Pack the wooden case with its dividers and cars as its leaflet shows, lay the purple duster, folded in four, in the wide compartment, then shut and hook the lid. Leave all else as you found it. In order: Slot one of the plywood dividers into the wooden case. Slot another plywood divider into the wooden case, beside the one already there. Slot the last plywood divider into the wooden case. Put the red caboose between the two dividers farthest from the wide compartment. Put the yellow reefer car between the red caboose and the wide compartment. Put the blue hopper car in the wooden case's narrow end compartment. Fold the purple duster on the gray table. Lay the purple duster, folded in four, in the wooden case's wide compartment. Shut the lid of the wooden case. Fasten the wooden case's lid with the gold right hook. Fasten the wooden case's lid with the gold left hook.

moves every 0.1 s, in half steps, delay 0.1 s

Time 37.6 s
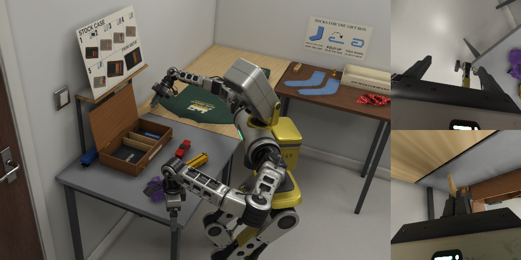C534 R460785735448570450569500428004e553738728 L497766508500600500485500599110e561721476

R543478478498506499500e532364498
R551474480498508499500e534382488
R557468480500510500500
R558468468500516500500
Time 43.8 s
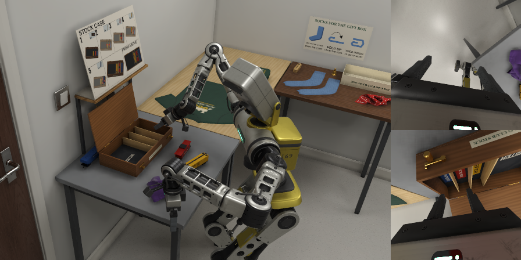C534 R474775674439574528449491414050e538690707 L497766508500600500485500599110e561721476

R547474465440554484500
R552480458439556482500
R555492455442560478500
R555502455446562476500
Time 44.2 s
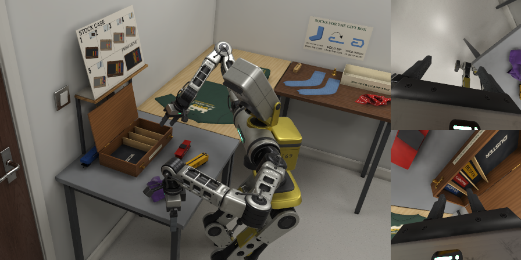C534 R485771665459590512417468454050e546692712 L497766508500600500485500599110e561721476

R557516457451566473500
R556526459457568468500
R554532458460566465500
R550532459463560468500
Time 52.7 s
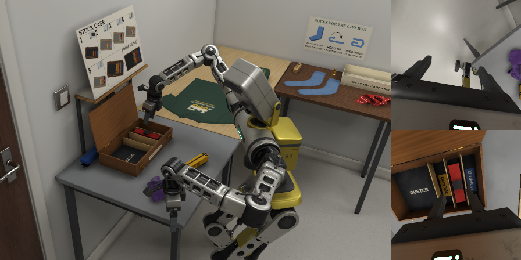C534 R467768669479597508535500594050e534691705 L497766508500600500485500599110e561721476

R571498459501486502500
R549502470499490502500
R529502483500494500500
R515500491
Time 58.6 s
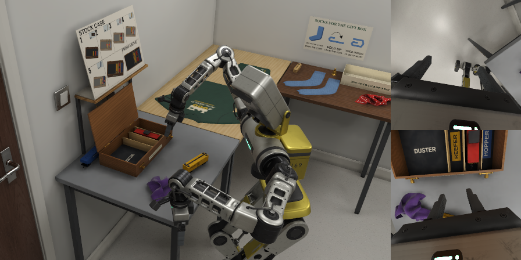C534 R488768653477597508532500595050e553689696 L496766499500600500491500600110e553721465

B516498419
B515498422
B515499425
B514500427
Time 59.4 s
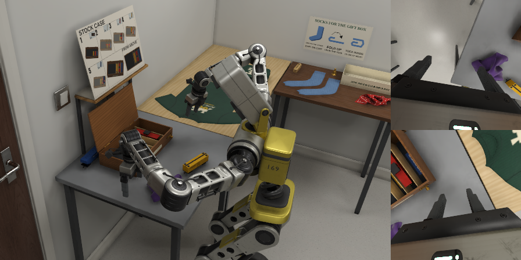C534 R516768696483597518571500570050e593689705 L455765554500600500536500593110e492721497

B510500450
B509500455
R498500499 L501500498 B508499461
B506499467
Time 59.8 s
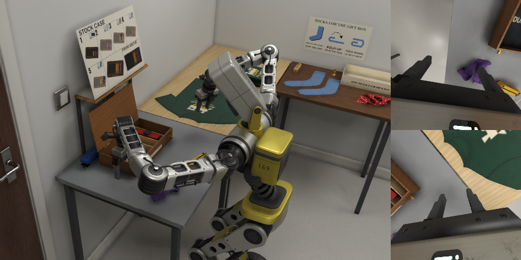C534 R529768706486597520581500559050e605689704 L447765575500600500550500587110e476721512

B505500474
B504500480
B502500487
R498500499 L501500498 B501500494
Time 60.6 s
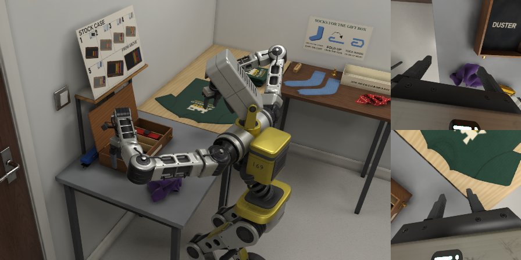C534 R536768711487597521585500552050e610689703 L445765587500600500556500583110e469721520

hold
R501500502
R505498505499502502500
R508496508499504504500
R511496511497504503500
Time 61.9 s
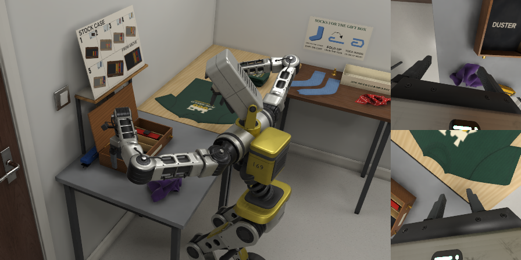C534 R546768718473596512588519544050e631703704 L445765587500600500556500583110e469721520

R504520491485498517500
R496520484483496518500e529570508
R484522475483492518500e520578511
R472522464483486518500e509582515
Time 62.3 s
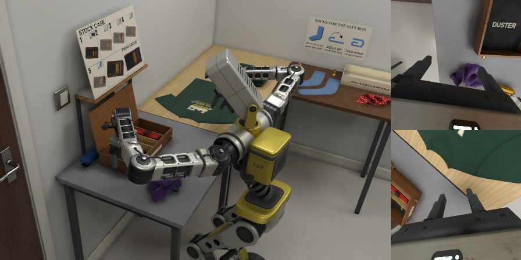C534 R544773714460592498582536543050e638718706 L445766587500600500556500583110e469721520

R461520452484480521500e495586517
R451516444484476521500
R443510433486472521500e470578521
R438504422488466522500e453572521
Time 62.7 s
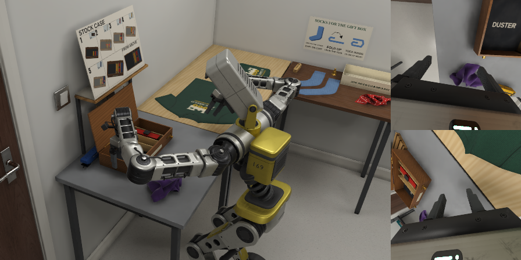C534 R532777700448582477564556553050e634737710 L445765587500600500556500583110e469721520

R433496410491462520500e440562523
R433488402493458519500e425554524
R436482396497454520500e416542521
R444480390503452519500e406528519
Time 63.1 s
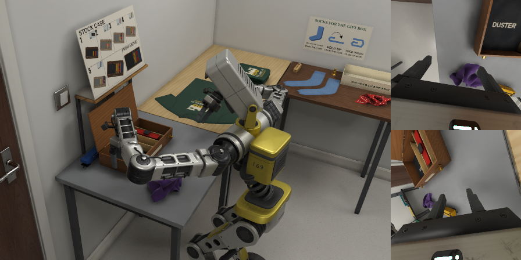C534 R519774681447574458539565566050e618749715 L445765587500600500556500583110e469721520

R451478386508452519500e403514516
R462478386510450515500e399500513
R473480390515448514500e400486509
R484486395517450513500e401474501
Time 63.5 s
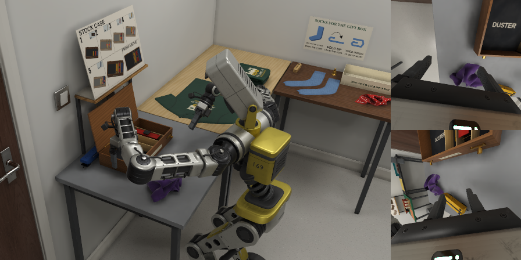C534 R511770655457572446502561579050e596750718 L445766587500600500556500583110e469721520

R494490403522452512500e406462496
R503498412525452509500e407454490
R508506423527456507500e413448483
R512510437529458508500e425446480
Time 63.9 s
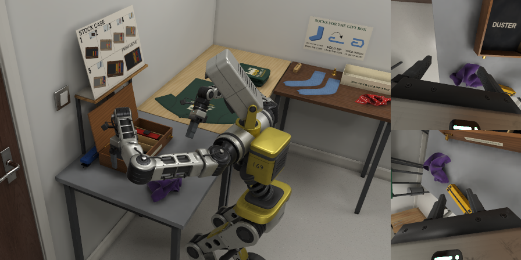C534 R511770634473581448465542584050e575740716 L445766587500600500556500583110e469721520

R516514448530460506500e434438476
R517518459530464504500e439438472
R518522472530470504500e450438470
R517524482528472503500e460442471
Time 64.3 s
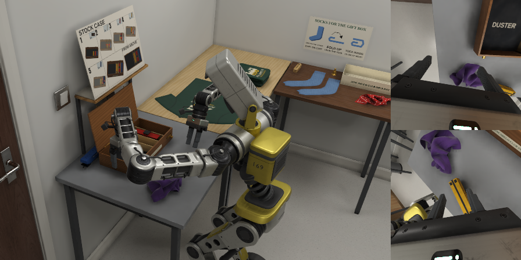C534 R514774626482590461444523580050e562726710 L445765587500600500556500583110e469721520

R513520489526476503500e464450470
R511518497524480502500e472456472
R510518501522482502500e478456474
R509516504520484501500e480462472
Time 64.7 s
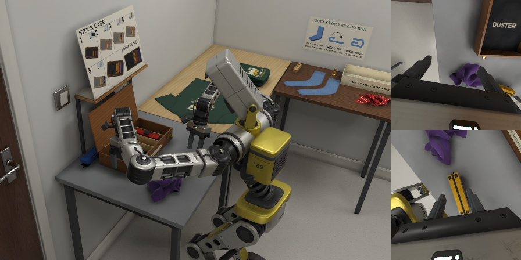C534 R517778625485596476431508572050e555716703 L445766587500600500556500583110e469721520

R507512504516488500500e485472479
R505508505513492499500e490482485
R503506505508496500500e493488488
R501504502504498501500
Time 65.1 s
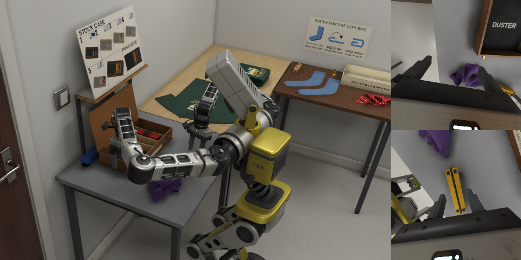C534 R518780626487598485427501568050e553711700 L445766587500600500556500583110e469721520

hold
hold
R501512498
R502524499
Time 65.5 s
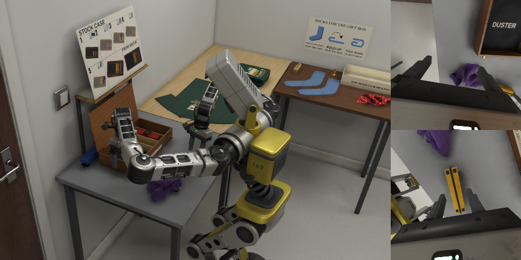C534 R518781626486598485426500568050e552711699 L445765587500600500556500583110e469721520

R502538499501498498500
R503546497
R502542499
R502530501
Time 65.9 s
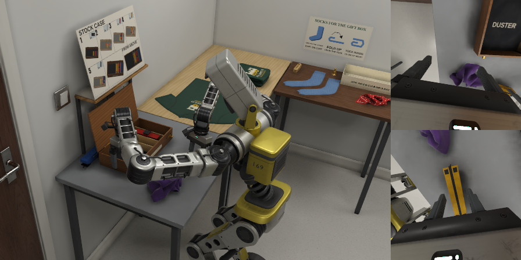C534 R519790626487598485426500567050e550716699 L445766587500600500556500583110e469721520

R500514500
hold
R500500500
R500500500
R500500500500500500481
hold
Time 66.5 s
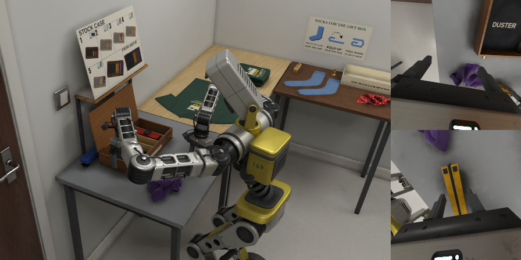C534 R519792626487598485426500567050e549717699 L445766587500600500556500583110e469721520

hold
hold
R500498500
R500488500500500500496
R500474500e507476498
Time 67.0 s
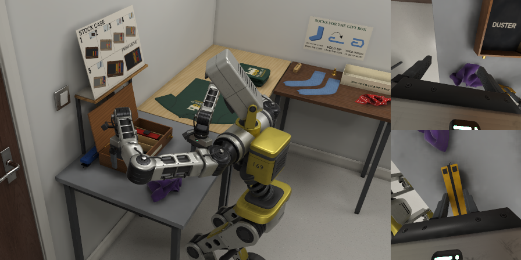C534 R519792626487598485426500567034e549717699 L445766587500600500556500583110e469721520

R500452500e513466499
R498430499499500502500
R495418503
R487416509500502500500
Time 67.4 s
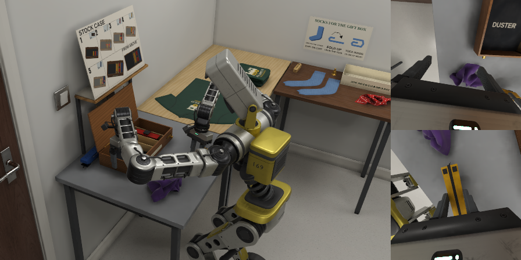C534 R518780626486598485426500567034e553709699 L445765587500600500556500583110e469721520

R462434525501520498500
R436454539502538499500
R423470550502546499500e500484492
R418478553501546498500e493488488
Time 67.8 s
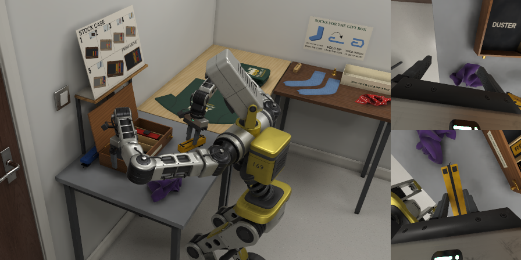C534 R508766632485598489440500580034e555705699 L445766587500600500556500583110e469721520

R416486552501544498500e484496483
R414494550502544499500e476500479
R411504547502546501500e469506475
R410512544501548502500e466510472
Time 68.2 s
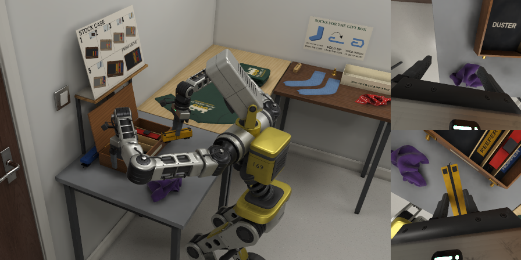C534 R490764644484599495471500596034e550705695 L445766587500600500556500583110e469721520

R410520543501548504500e463514469
R411522541501548504500e458520464
R409520540501546504500e455524459
R411520541501544502500e453526450
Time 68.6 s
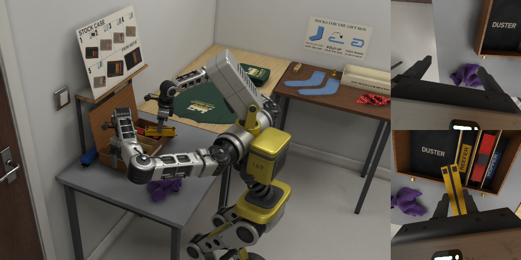C534 R470768653482598502507500600034e541709687 L445766587500600500556500583110e469721520

R418520538499542502500
R427518533501538504500
R449512522501526504500
R470508513501516502500
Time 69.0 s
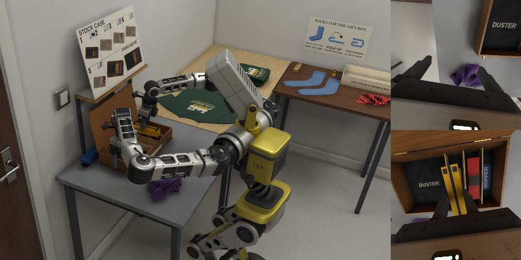C534 R453772661482598507536500593034e532716676 L445766587500600500556500583110e469721520

R486504507
hold
hold
R500500500
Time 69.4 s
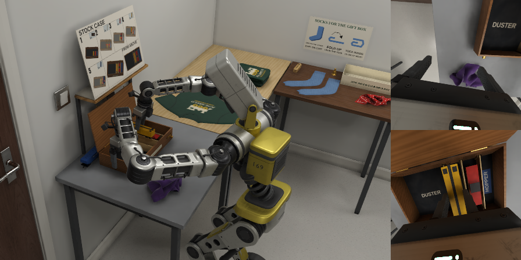C534 R450773662481598508541500591034e531717674 L445766587500600500556500583110e469721520

hold
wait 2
R502508501
R503520503498500499500
R503532503
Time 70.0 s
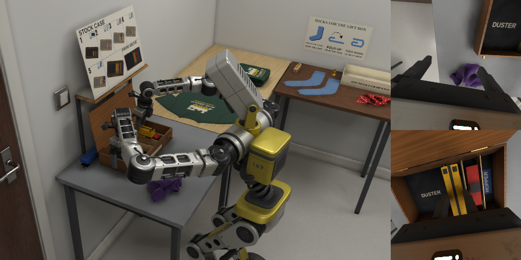C534 R451774662481598508540500591034e531718675 L445766587500600500556500583110e469721520

R501538502
R500544500
R500546500e494516498
R501538498501500498500
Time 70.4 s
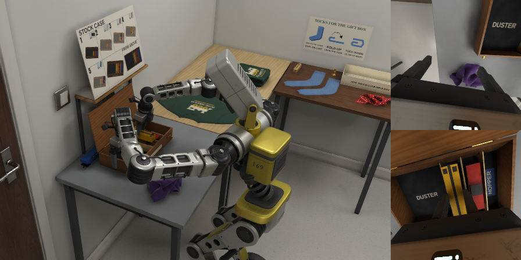C534 R451783663482598508541501591034e531722676 L445766587500600500556500583110e469721520

R501528498
R500520500
R499516502
R500508500
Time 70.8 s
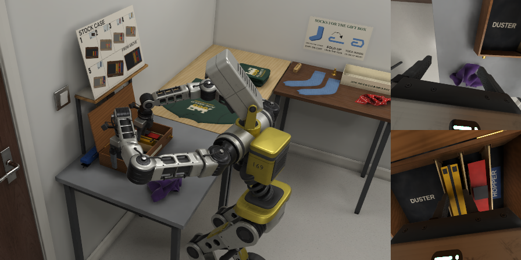C534 R451789663482598508541500591034e530725675 L445765587500600500556500583110e469721520

hold
hold
R502502501500500500510
R502502501500500500505
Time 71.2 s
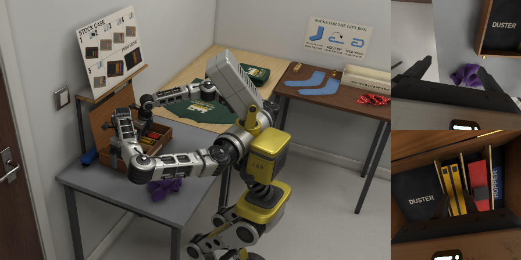C534 R451790663482598508540500591043e530725675 L445765587500600500556500583110e469721520

hold
hold
hold
hold
R498492499 L488502505503508503460
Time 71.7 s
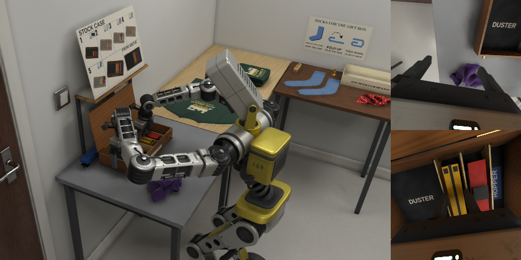C534 R451790663482598508541500591039e530725675 L445765587500600500556500583110e469721520

R498478499 L472506511509516504460
R500456500 L449512520514530508460
R501442502 L431518527519544513480
R507428504 L421520533525552515500
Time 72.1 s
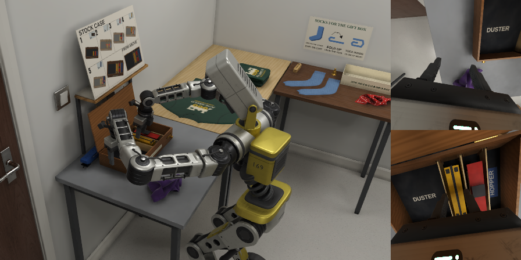C534 R451781663482598508540500591039e531721675 L434768591495599511573496568057e469723521

R519424507500502500500 L415520533527556515500
R547440519499506502500e541444548 L414520535528556518500e491514520
R577466531501510502500 L420520537528556518500
R596484538501514502500 L430520537526554517500
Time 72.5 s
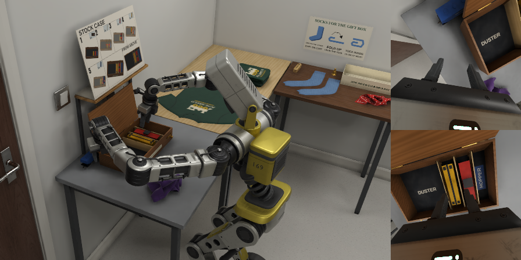C534 R464768668481598510545500589039e540710685 L414773599494593536597496526057e466727525

R601492539501514502500 L438524539525548517500
R603496542501514502500e588466567 L443528545520538518500
R605496542501514502500 L445534552518530519500
R605496540501514502500 L450538557516528519500
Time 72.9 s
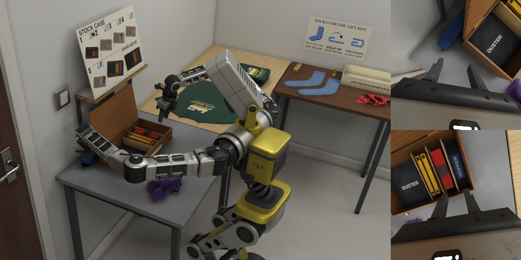C534 R483767676479597513554500584039e559703700 L403779608495587550600506500057e462733536

R603498540503512503500 L458536557514526518500
R603496542503512503500 L470528544511518513500
R603496542502514501500e599498534 L483518526508512508500
R592498535502512501500e591502524 L493508513505506505500
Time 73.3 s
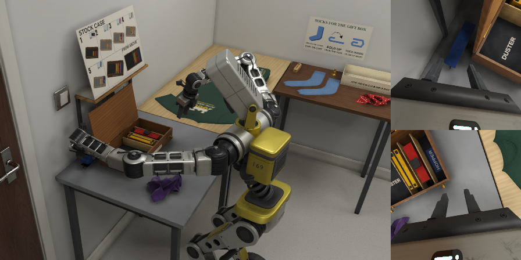C534 R506766684478596517562500579039e581702710 L396785617495582557598516486057e461738548

R575498528501510502500e578510518
R553498520502508501500e555510512
R531500514e531506506
R513502506 L498502499
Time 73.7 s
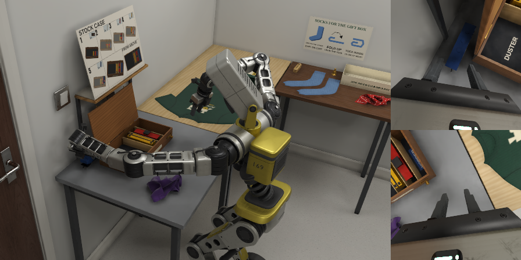C534 R518765689478596519566500576039e594703713 L396785618494581558597517486057e461739548

R503500503
hold
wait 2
L500508506
L500516515
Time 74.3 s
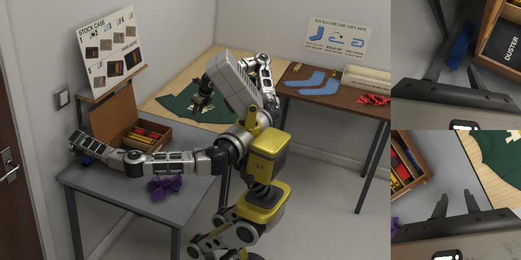C534 R519765689478596519566500575039e594704713 L396786618494581558598517486057e461739549

R500500500 L499524520
L496530522
L497530520
L499526518
